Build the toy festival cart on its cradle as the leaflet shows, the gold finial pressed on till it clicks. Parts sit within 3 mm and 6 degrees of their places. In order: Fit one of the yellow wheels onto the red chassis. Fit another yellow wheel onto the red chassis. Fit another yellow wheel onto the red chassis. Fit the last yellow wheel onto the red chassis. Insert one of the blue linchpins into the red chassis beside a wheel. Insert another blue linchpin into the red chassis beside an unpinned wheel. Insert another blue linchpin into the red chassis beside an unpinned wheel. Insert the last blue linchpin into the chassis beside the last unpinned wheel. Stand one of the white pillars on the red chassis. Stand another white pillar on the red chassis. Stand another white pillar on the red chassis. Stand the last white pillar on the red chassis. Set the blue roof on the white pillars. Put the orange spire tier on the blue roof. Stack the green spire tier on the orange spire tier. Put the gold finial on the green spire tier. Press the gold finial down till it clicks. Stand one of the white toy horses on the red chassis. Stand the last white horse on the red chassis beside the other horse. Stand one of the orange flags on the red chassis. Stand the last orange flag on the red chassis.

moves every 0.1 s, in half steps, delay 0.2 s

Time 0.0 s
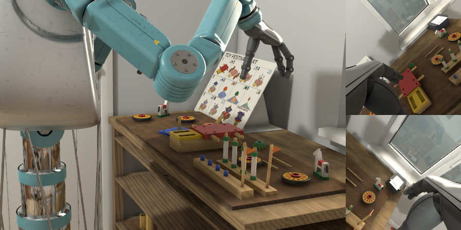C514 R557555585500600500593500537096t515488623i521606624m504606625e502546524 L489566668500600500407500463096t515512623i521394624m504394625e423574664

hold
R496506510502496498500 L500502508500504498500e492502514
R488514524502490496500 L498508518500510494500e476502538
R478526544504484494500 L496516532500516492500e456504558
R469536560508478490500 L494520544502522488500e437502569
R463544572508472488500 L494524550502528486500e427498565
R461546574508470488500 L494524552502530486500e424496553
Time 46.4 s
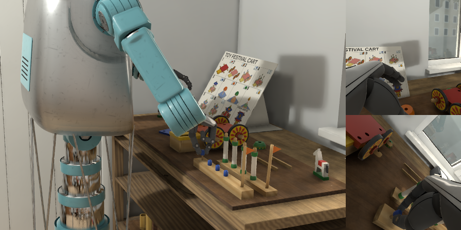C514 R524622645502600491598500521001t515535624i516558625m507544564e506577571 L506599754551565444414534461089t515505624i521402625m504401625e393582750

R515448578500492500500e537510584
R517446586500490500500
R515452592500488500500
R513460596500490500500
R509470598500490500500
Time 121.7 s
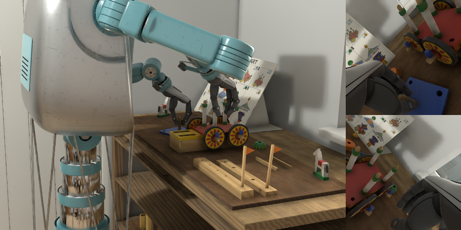C514 R540599671503600500582498557021t515529624i521565625m504565625e536545585 L508625742500600500403500477007t515465625i521443626m504443626e414589748

Lt501491497i499506497m500503498
Lt501485494i499509495m500504496
Li499507496
Lt501489496i500505497m500504498
Lt501491497
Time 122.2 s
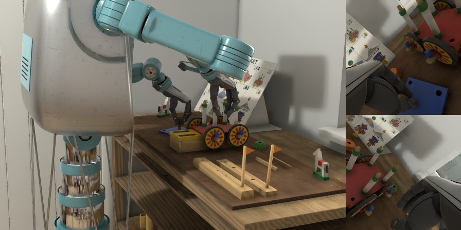C514 R540599671503600500582498557021t515529624i521565625m504565625e536545585 L509625742500600500403500477001t515462624i521448625m504444625e414589748

L500496500t501492497m501506498
L502476498500502500500
L506452494500504500500
L514426484500508500500
L522406478500512500500
L524398474500514500500t501490497m500506497
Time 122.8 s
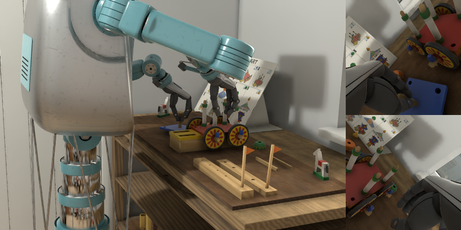C514 R540599671503600500582498557021t515529624i521565625m504565625e536545585 L509620741500600500402500478001t515462624i522448624m504444626e416589749

L524396472500514500500t501488496i499506498m500507497
L528398468500516500500t501487495
L532400464500516502500i499507497m501507496
L542414454500516502500m501508496
L554432442498518500500
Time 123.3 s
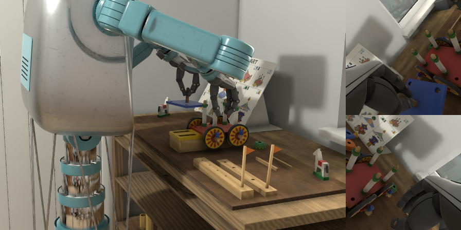C514 R540599671503600500582498557021t515529624i521565625m504565625e536545585 L515594734501600500400501490001t515461623i521448625m503444626e434585753

L565462431498516500500
L571490423500516500500
L573508421500516500500e560474475
L569518427500514498500e550464494
L552524444498510498500e532474498
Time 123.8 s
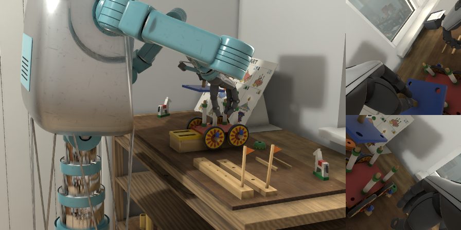C514 R540599671503600500582498557021t515529624i521565625m504565625e536545585 L530580718499600500400499505000t515461623i521448624m504444625e459578747

L532526464498506498500e516488498
L514518484e504496502
L504508496
hold
hold
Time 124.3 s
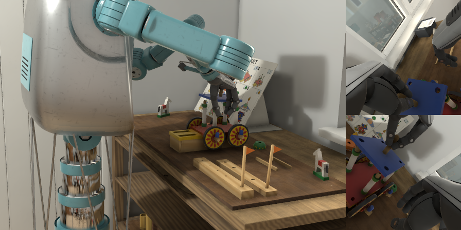C514 R540599671503600500582498557021t515529624i521565625m504565625e536545585 L542585706499600500401499514000t515461623i521448624m504444625e467573746

L500500500500502498500
L498502500502506494500
L494504500504510492500
L494506498506510490500
L494506498504510490500
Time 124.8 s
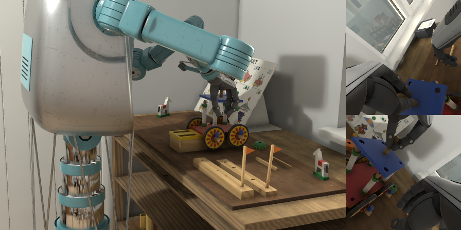C514 R540599671503600500582498557021t515529624i521565625m504565625e536545585 L542585706502600501401502515000t515461623i521448624m504444625e466573746

L496508498
L498510500502502498500
L500510500
L500510500500500500500
L500510500
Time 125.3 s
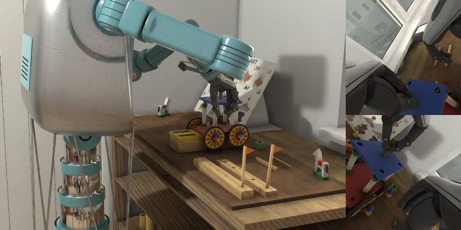C514 R540599671503600500582498557021t515529624i521565625m504565625e536545585 L541587705508600504403507522000t515461623i521448624m504444625e463575748

L500510500t500487496i499506498m501509496
L500510500
L500508500
L500506500
hold
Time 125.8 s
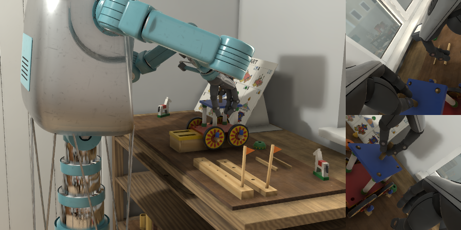C514 R540599671503600500582498557021t515529624i521565625m504565625e536545585 L541590705508600504403507522000t515461624i521448625m504444626e462576748

L500502500
hold
Lt500490496i499504498m500507496
Lt500497499i500502499m500503499
Lt500501500i500499500m500499500
Lt500501500i500499500
Lt500502500i500498500m501498500
Lt500502500i500497500m500498500
Lt500506500i500492500m500494499
Lt500507500i500488500m500493499
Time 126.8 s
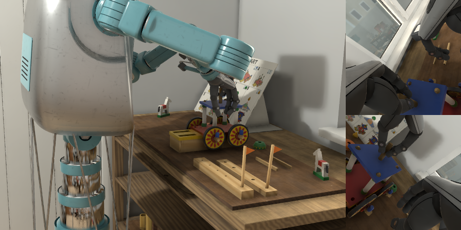C514 R540599671503600500582498557021t515529624i521565625m504565625e536545585 L541590705508600504403507522005t515464624i521446625m504441626e462576748

Lt500505500i500491500m500495499
Li500496501m500498500
L500498500
L500488500m500501500
L500474500m500501500
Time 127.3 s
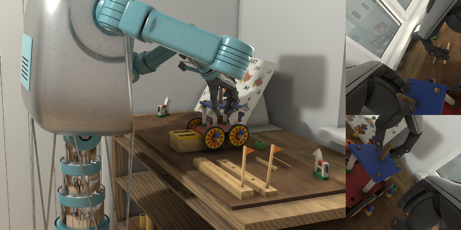C514 R540599671503600500582498557021t515529624i521565625m504565625e536545585 L541590705508600504403507522020t515470624i521435625m504435625e461576748

L500464500
L500458506t500504500i500497500m500497500
L498460532500502500500t500509500i500491500m500491500
L495466564500502502500t500514500i500486500m500486500
L495480590498502504500t500517500i500483500m500483500
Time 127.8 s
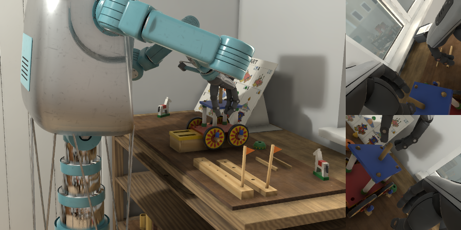C514 R540599670503600500582498557021t515529624i521565625m504565625e536545585 L541582706508600504403507522023t515472624i521434625m504434625e464574748

L495494600498504504500t500517500i500483500m500483500
L493508602m500489500
L493520598500504504500
L493542590498504504500
L495564578498504504500
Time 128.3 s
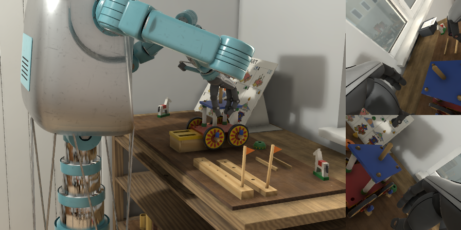C514 R540599671503600500582498557021t515529624i521565625m504565625e536545585 L539580731506600502403505525067t515494624i521412626m504412625e458569761

L497580562
L498590548500502502500
L498596538500504504500
L498598534
L498596530500502502500
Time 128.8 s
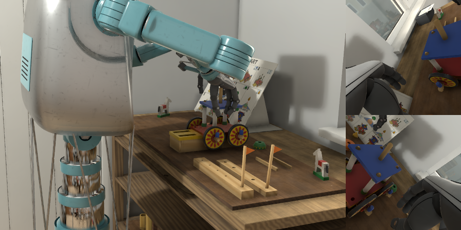C514 R540599671503600500582498557021t515529624i521565625m504565625e536545585 L538599748503600501404502528069t515495624i521411626m504411625e447571766

L498590528500502502500
L498572524498502502500
L498550518
L500526510
hold
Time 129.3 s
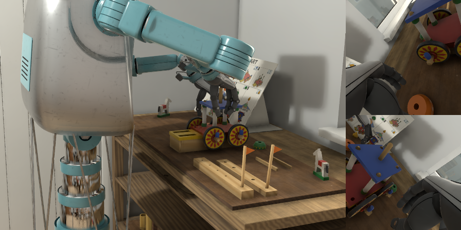C514 R540599671503600500582498557021t515529624i521565625m504565625e536545585 L538620755500600500405500530069t515495624i521411626m504411625e444575763

hold
hold
hold
L500520500
L500540500502502500500t500495500i500502500m500503500
L498550498t500493500i500508500m500508500
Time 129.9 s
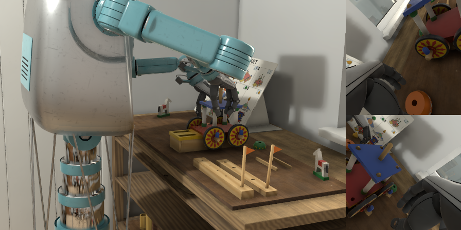C514 R540599671503600500582498557021t515529624i521565625m504565625e536545585 L538624756500600500405500530069t515495624i521411626m504411625e444576763

L500542500500500500500i500511500m500511500
L500526500t500494500i500510500m500505500
Lt500500501i499500500m500505500
Lt500494500i499502500m501500500
Lt501487499i499506499m500502499
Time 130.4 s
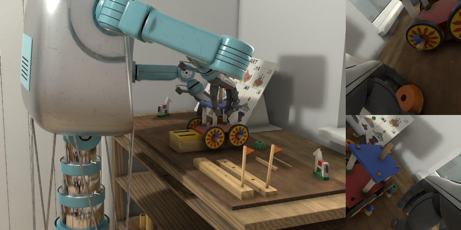C514 R540599671503600500582498557021t515529624i521565625m504565625e536545585 L538633756500600500405501531055t515490624i522419626m504420625e445577760

Lt501482498i500510499m500503499
Lm500504499
Lt501483498i500511499m500506499
Li500512499
hold
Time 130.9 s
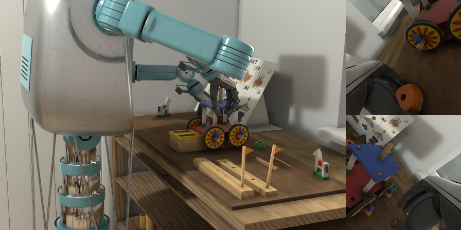C514 R540599671503600500582498557021t515529624i521565625m504565625e536545585 L538633756500600500405500531053t515488624i521419625m504420625e445577760

hold
hold
L498482496
L498456492
L502424486
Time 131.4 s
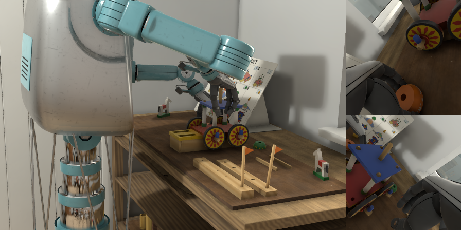C514 R540599671503600500582498557021t515529624i521565625m504565625e536545585 L538633756500600500405500531053t515488624i521420625m504420625e445577760

L502406476
L502396472
L502396470
L504394472
L502394470
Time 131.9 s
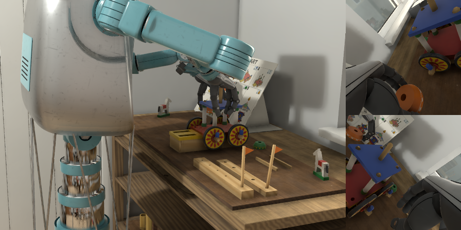C514 R540599671503600500582498557021t515529624i521565625m504565625e536545585 L538611750500600500405500531053t515488624i521420626m504420625e445574764

L502398464
L504404454
L507418436
L509434418
L509460404
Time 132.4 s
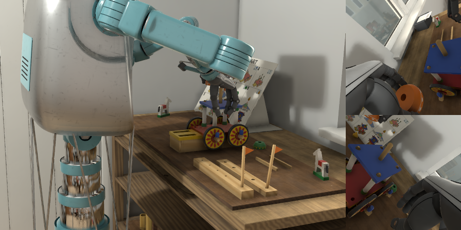C514 R540599671503600500582498557021t515529624i521565625m504565625e536545585 L539584740500600500405500531053t515488624i521420626m504420625e453568766

L509482396
L509498394
L509506400
L505520426
L502528456
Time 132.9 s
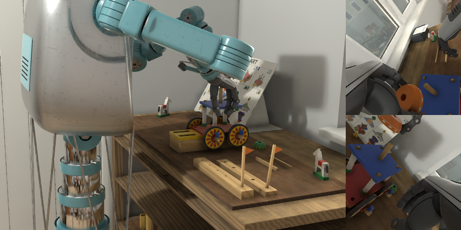C514 R540599671503600500582498557021t515529624i521565625m504565625e536545585 L541577714500600500405500531053t515488624i521420626m504420625e466567756

L500522480
hold
hold
hold
L502500502500500498500
hold
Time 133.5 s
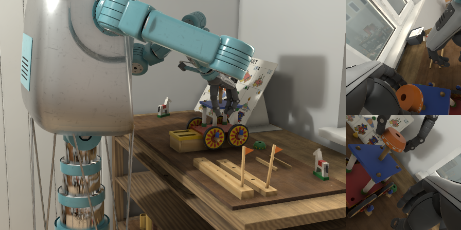C514 R540599671503600500582498557021t515529624i521565625m504565625e536545585 L542581706500600500405500531053t515488624i521420626m504420625e468569750

L500508502
L500516502
L500528500
L500536500
L500540500
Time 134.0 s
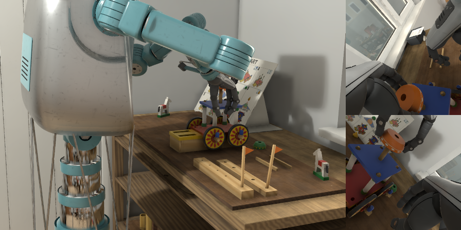C514 R540599671503600500582498557021t515529624i521565625m504565625e536545585 L542583706501600500405501531053t515488624i521420626m504420625e467570750

L500542500
L500542500
L500538500
L500522500
hold
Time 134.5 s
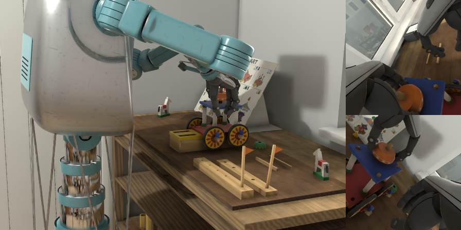C514 R540599671503600500582498557021t515529624i521565625m504565625e536545585 L542594706501600500405501531053t515488624i521420626m504420625e463574750

hold
Lt500491500i500506500m500503500
Lt500501500i500501500m500501500
Li500499500m500499500
Lt500502500i500498500m500498500
Lt500501500i500497500m500497500
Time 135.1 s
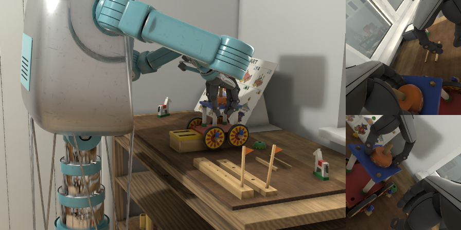C514 R540599671503600500582498557021t515529624i521565625m504565625e536545585 L542596706501600500405501531055t515489624i522419626m504420625e462575750

Lt500503500i500497500m500497500
Lt500505500i500494500m500495500
Lt500506500
hold
Lt500504500i499498499
hold
Li500501500m500499500
hold
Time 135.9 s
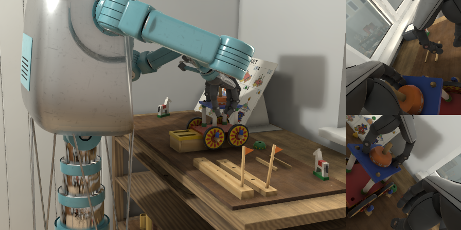C514 R540599671503600500582498557021t515529624i521565625m504565625e536545585 L542596706501600500405501531068t515495624i521411625m504413625e462575750

Lm501499500
Lt500498500i500502500m500501500
Lt501491500i500505500m500503500
R508506506500496500500t500493500i500506500m500507500 L500492500t501485500i499509500m500505500
R522516518500492500500t500488500i500512500m500512500 L500474500t501483500i500509500m500505500
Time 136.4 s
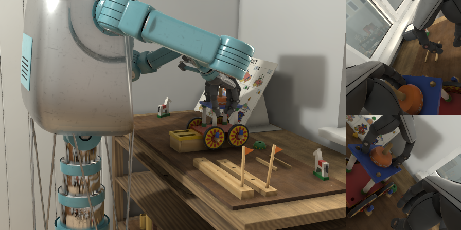C514 R540599671503600500582498557021t515529624i521565625m504565625e536545585 L542596706501600500405501531068t515496624i521413625m504413625e462575750

R540526532500486502500t500485500i500514500m500515500 L502460500t500504500i500496500m500498500
R556532544500480502500 L500456500t499508500i500495500
R570532555500474500500 L500462500t499509499i500494499m500496500
R575528561500474500500e512490550 L500472500t500504499i500497499
R577530563500474502500 L500482500i500499500
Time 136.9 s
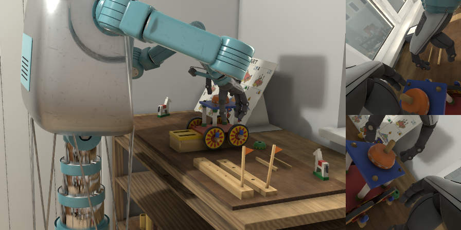C514 R550605678502600500575499566051t515514624i521579625m504580625e536546588 L542588706501600500405501531064t515492625i521413626m504414625e464573750

R573538561500472502500 L500492500t500499500i500501500
R568550555502472500500
R562558549502474500500 Li500501500
R552556540502478500500
R538546530502482498500
